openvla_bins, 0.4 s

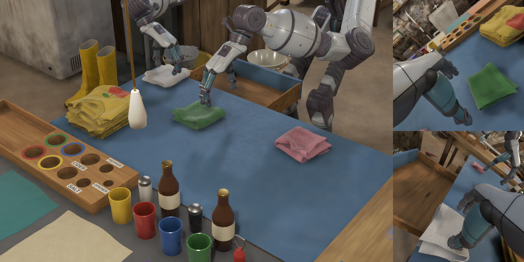R -108 -245 2094, 5 84 54, 75 33 -58, 77, tips 21 9 153, 30 107 155, 6 107 155. L 73 -124 1800, 3 84 55, 71 -41 58, 110, tips 21 7 153, 30 -123 155, 6 -123 154. Base. Camera 1805, -3 -83 -55

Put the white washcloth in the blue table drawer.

128 130 129 128 128 128 163 128 130 128 128 128 128 128 128 128 128 128 128 128 128 128 236 128 128 128 128 128 128 128 128 128 128 128 128
